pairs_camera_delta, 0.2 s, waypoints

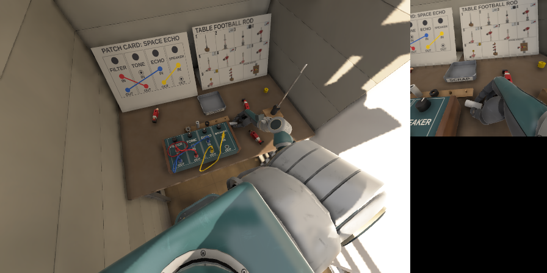R 152 -68 758, -67 34 66, -2 -90 44, 4, tips 17 32 125, 16 60 127, 7 43 74, -10 40 66, -21 39 59. Head -30 63. Camera 1398, 0 -45 -89

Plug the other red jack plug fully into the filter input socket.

position x=-1 y=+4 z=+3 rotation rx=-0.5 ry=+0.1 rz=-0.2 grip=-4 thumb thumb_x=+0 thumb_y=+12 thumb_z=-5 index index_x=+3 index_y=-13 index_z=-6 middle middle_x=+0 middle_y=+0 middle_z=-2 ring ring_x=+0 ring_y=+0 ring_z=-2 little little_x=+0 little_y=+1 little_z=-2
